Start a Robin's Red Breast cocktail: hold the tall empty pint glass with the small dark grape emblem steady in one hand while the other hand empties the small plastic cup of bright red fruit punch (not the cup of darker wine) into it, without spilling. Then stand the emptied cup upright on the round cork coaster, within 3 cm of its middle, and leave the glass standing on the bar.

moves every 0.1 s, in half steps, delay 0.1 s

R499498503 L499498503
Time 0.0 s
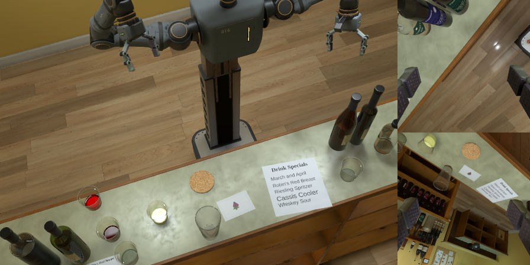C556 R437747484524584452563524574106e388765542 L617781513506592462419527552106e636768601

E511500
R499498504 E535499
L499498504 E566498
E587498
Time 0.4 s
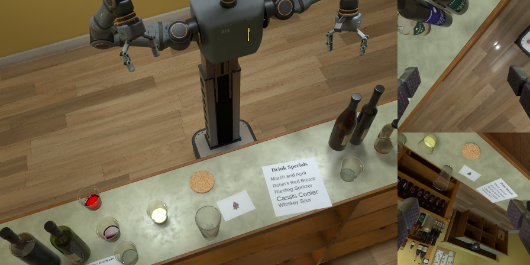C556 R437747484524585452563524574106e388765542 L617781513506592462419527552106e635766602

E587498
E563498
hold
hold
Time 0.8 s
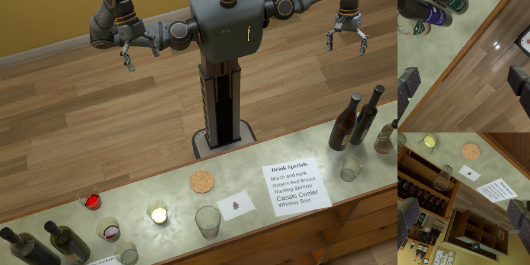C556 R437747484524585452563524574106e388765542 L617781513506592462419527552106e636766602

hold
hold
hold
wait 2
R500492502e500494498 L500492502e502502494
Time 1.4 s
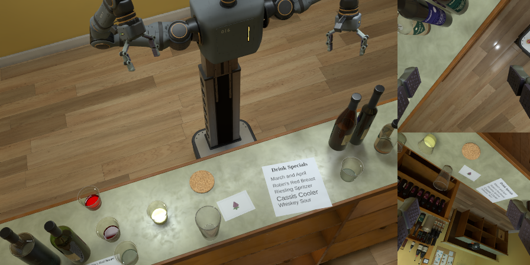C556 R437747484524584452563524574106e388765542 L617781513506592462419527552106e636767602

R500476504e500480498 L500476504e502488494
R500456504e499454508 L500456504e498456504
R500440504e502428528 L500440502e482404525
R500430504e505410544 L500432502e471376538
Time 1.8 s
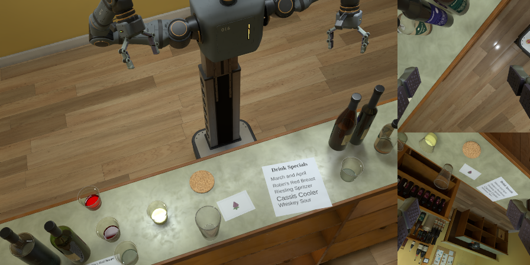C556 R437743484524584452563524574106e388762542 L617776513506592462419527552106e636764602

R498432504e505416536 L498432504e476388528
R498438504e501434512 L498438504e491424509
R500454502e495476456 L498452502e527506466
R502472500e494500445 Le531534460
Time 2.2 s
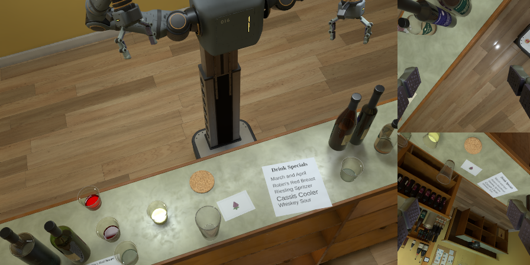C556 R437732484524585452563524574106e389748548 L617766513506592462419527552106e632747606

hold
hold
hold
hold
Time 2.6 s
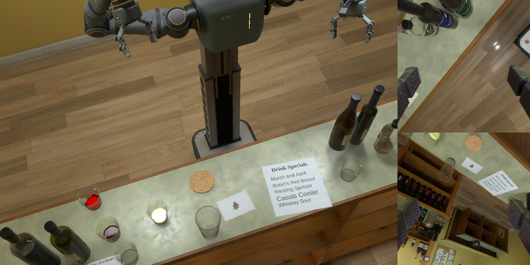C556 R438730483524585452563524574106e388748541 L617764512506592462419527552106e636751601

hold
R498498506
R500500494498498500500 L502496496498500502500
R503500484496492502500 L507494484494502504500e510530479
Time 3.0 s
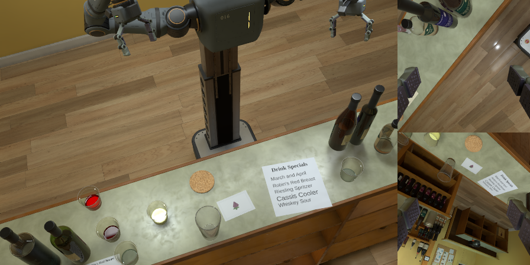C556 R437730485524584452563524574106e388748542 L616763513506592462419527552106e636751601

R506502470492484505500 L511486467485504509500e512536475
R507504454487476509500e505520458 L514478449479508514500e512534475
R510506441483468511500e508528440 L521472433472510520500e508530477
R513506431479464512500e514540417 L528468424466512524500e514560451
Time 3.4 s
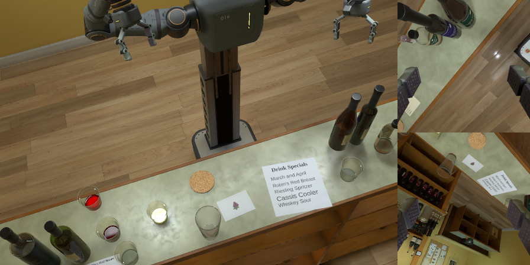C556 R438731479526583451555529578106e388750538 L618761507500589455419526552106e637755599

R514508425477462514500e512530441 L529468412464512527500e515602409
R516510421475462516500e506514472 L527472402464512529500
R518514419475462516500e503500492 L522480393466512532500
R518514421475462516500e500498498 L514488387468512532500
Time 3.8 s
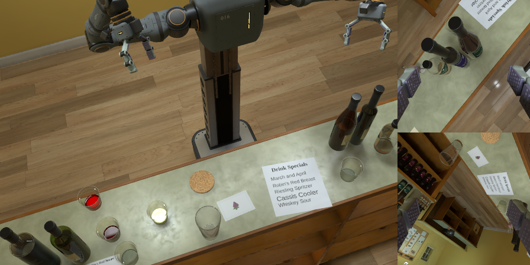C556 R440732466531579447534543584106e390755528 L623757492483577439419524553106e639768587

R516518423475462518500e503502490 L505496384470512532500
R514520423473464518500e508518471 L493504379472512532500
R514526423473464518500e516538451 L479510376476514530500
R516528421473464518500e525554434 L465516373480514529500
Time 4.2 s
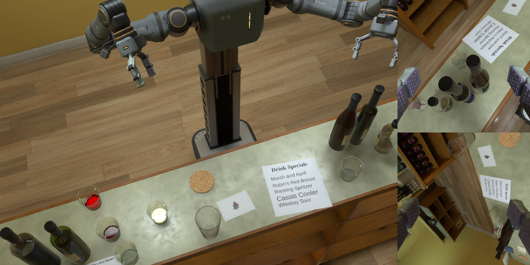C556 R444736453535574443511557582106e391755526 L624757473465562430419517556106e636782566

R518532419472464520500e529558432 L451522376484516527500
R520536419472466522500 L437526381486516525500
R520538423472468524500 L424526390488516521500
R519540429472468524500 L415524401491516519500
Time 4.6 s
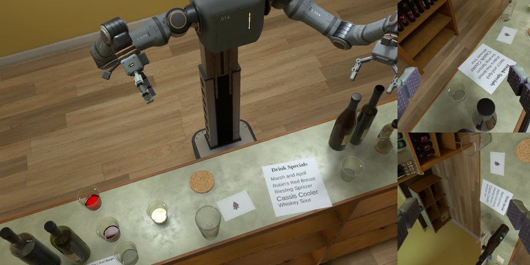C556 R447742438539570440488568572106e395764516 L617761452449549429423510563106e625791546

R521542433472468524500 L408522413493516516500
R521548433472470524500 L406520423495516514500
R521552433472470526500 L415518435497514512500
R523558434472472528500 L431512453497512508500
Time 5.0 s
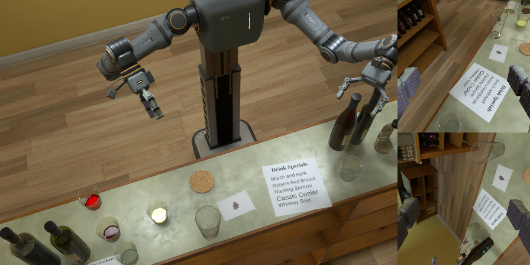C556 R450749426541566437466575557106e400772509 L602765437438541433428505570106e613794533

R525560436472472528500 L454508472
R527562440474472530500 L477502490500504502500
R526564444474472530500
R528566448474474532500
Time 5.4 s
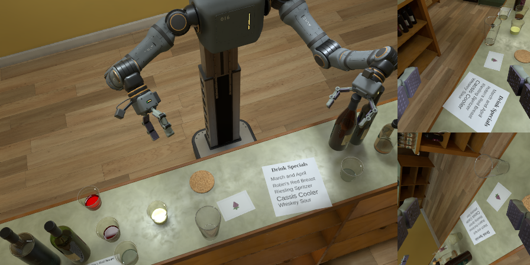C556 R454759415542563434446575538106e405781504 L594766431434539436431503573106e606795527

R528570450474474532500
R526574452476474532500
R525578456477474534500 L500498502
R527578458477476534500
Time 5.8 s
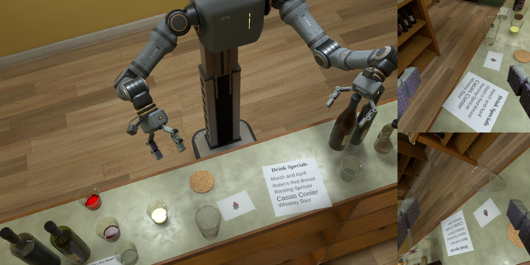C556 R458771406541560431429568517106e411790501 L594766432434539436431503573106e606794527

R527580464477476536500
R528580468477476536500
R530582472479476537500
R530584476479476537500
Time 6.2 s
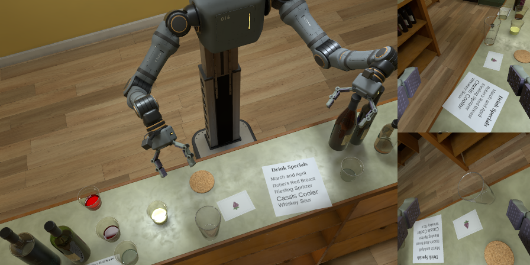C556 R463785399538560429415553498106e419799500 L594766431434539436431503573106e606794527

R532584478481476537500
R531586482481476537500
R531584486483476537500
R533584490483476539500
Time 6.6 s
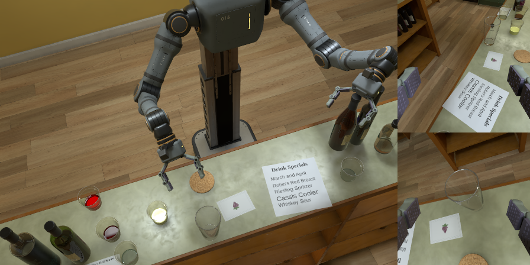C556 R468799394536560428407533481106e426807501 L594766431434539436431503573106e606794527

R533582494485476539500
R532578498485478537500
R528566502488480531500
R522552504490484523500
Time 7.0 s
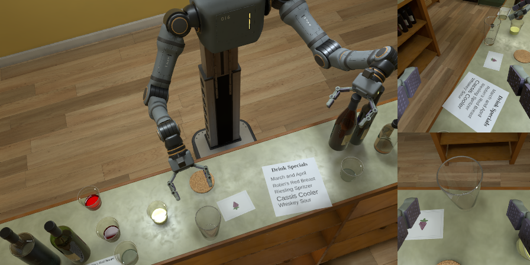C556 R473813393532561427406510466106e434814504 L594766431434539436431503573106e606794527

R514532503493490516500
R506516504
R502504504
hold
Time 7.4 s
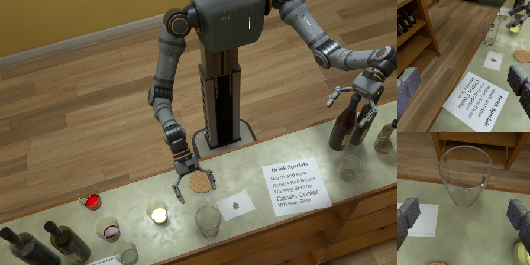C556 R476819393531561427408500461106e437818506 L594766431434539436431503573106e606794527

hold
hold
R500498502
L500496506
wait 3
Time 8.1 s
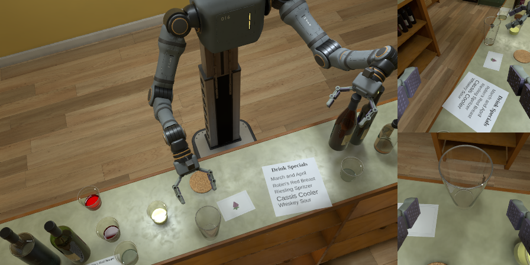C556 R476819393531561427408500461106e438818506 L594766432434539436431503573106e606794527

L502498504
hold
hold
R502500498
R505504490
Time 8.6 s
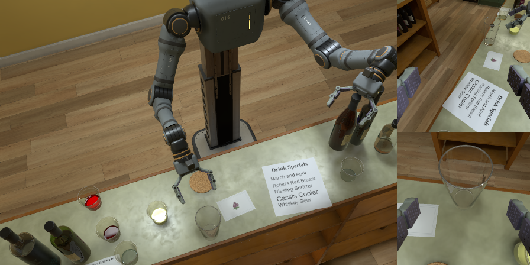C556 R476819393531561427408500461106e438818506 L594766432434539436431503573106e606794527

R508512475
R515520461
R522532447
R527540440
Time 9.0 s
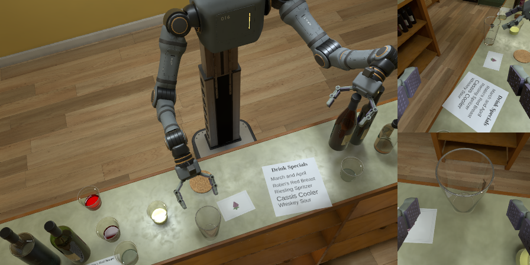C556 R477821388531561427408500461106e441818504 L594766432434539436431503573106e606794527

R527544440
R526544444500500502500
R522538453
R517530465
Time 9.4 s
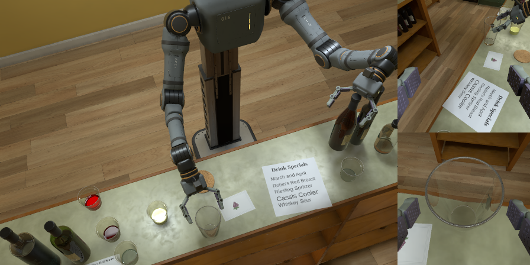C556 R482829377531561427408500461106e450815498 L594766432434539436431503573106e606794527

R510520479
R507510488
hold
R500500500
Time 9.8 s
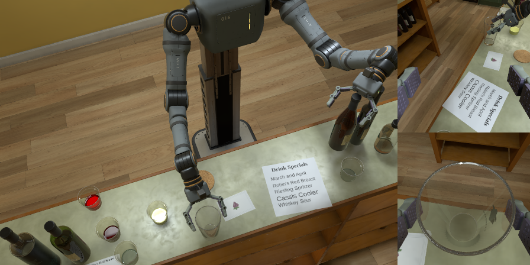C556 R484832373531561427408500461106e455812495 L594766432434539436431503573106e606795527

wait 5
R500496504
R498494506
hold
R498496506
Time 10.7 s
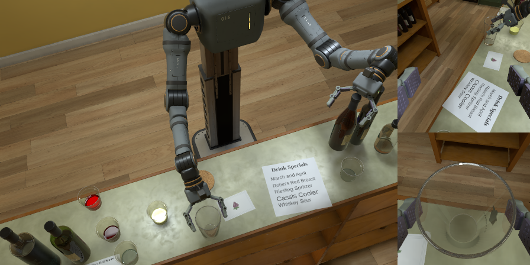C556 R484832373531561427408500461106e455812495 L594766432434539436431503573106e606794527

hold
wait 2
R500498504500500500470
hold
hold
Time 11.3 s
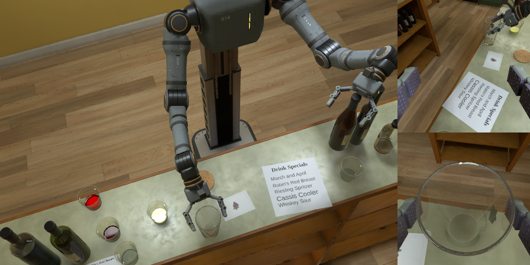C556 R484832373531561427408500461106e455812495 L594766432434539436431503573106e606794527

hold
hold
hold
hold
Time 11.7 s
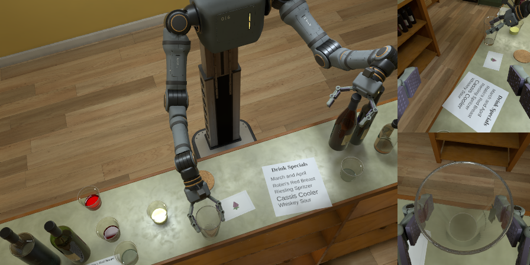C556 R483832373531561427408500461081e455813495 L594766432434539436431503573106e606794527

hold
R500498502500500500493
R500498502500500500504
hold
hold
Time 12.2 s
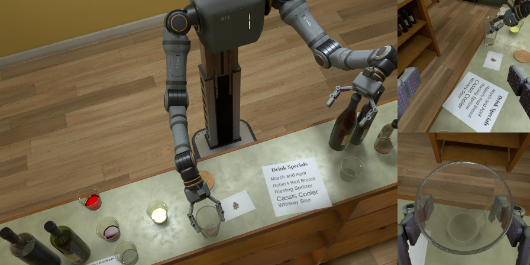C556 R483832373531561427408500461081e455812495 L594766432434539436431503573106e606794527

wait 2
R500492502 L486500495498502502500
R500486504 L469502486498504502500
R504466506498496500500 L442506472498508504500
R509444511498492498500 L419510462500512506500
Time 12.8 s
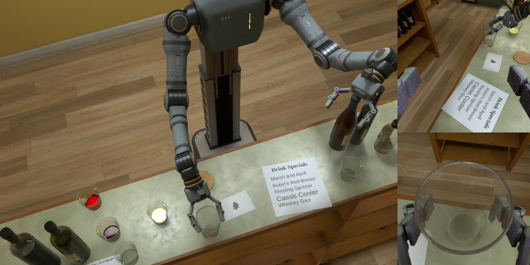C556 R484832373531561427408500461081e455812495 L592767430433538437432503574106e605795526

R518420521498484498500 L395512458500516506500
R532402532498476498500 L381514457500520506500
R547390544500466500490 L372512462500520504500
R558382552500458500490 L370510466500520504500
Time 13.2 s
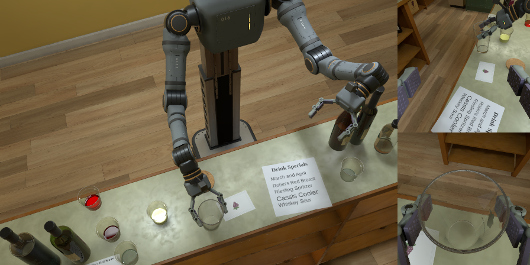C556 R487820376538560430412500453084e453811494 L575769422426536443440501580106e595794520

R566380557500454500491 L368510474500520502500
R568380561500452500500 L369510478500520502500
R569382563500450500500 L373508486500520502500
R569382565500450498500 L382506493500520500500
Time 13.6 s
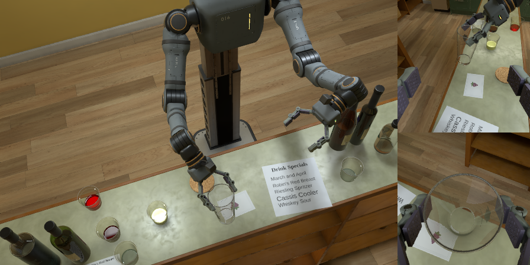C556 R497801385553561441426500432085e454807490 L553771417419535452449500586106e583791514

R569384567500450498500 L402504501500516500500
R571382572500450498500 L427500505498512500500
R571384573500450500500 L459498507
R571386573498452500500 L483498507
